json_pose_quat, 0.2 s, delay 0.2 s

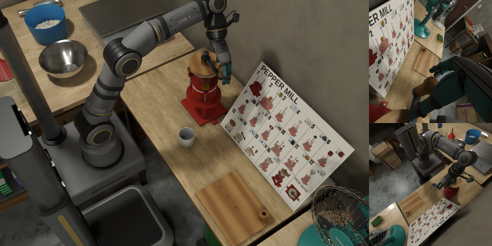R 488 -86 300, 3 6 -100, -30 -95 -7, 79, tips 12 -7 104, 18 85 106, 3 85 105. Base. Camera -64 -731 1183, 31 49 -81, 85 -53 0
{"arm": {"position": [0.488, -0.086, 0.300], "rotation": [0.033, -0.987, 0.155, -0.012], "gripper": 0.079, "thumb": [0.012, -0.007, 0.104], "index": [0.018, 0.085, 0.106], "middle": [0.003, 0.085, 0.105]}, "base": [0.000, 0.000, 0.000]}

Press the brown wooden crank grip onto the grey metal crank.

{"arm": {"position": [0.490, -0.084, 0.301], "rotation": [0.040, -0.987, 0.155, -0.013], "thumb": [0.012, -0.007, 0.105]}}
